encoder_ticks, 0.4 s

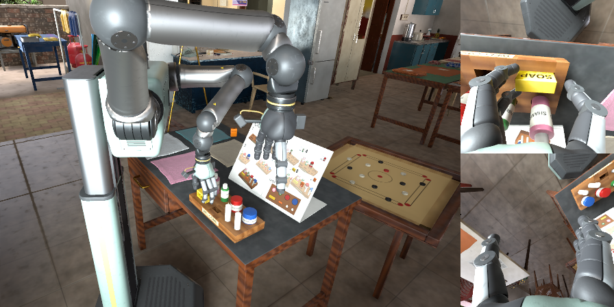R joints -1 138 10 109 -76 47 31, 410 -436 1220, 0 0 -100, 0 100 0, 126, tips 0 -75 145, 23 74 147, 0 74 147, -23 74 147. L joints 96 0 -116 130 -66 -13 157, 262 6 859, 0 0 -100, -51 86 -1, 101, tips 0 57 145, 23 -37 147, 0 -61 147, -23 -35 147. Torso joints 751. Base. Camera 230 -1044 1565, 11 89 -45, 99 -11 4
2033,3623,2163,3292,1180,2588,2396,126,0,-75,145,23,74,147,0,74,147,-23,74,147,3135,2053,729,3532,1294,1905,3836,101,0,57,145,23,-37,147,0,-61,147,-23,-35,147,751,0,0,2048

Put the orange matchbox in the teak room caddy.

2033,3623,2163,3292,1180,2588,2396,126,0,-75,145,23,74,147,0,74,147,-23,74,147,3135,2053,729,3532,1294,1905,3836,92,0,53,145,23,-48,147,0,-56,147,-23,-47,147,751,0,0,2048
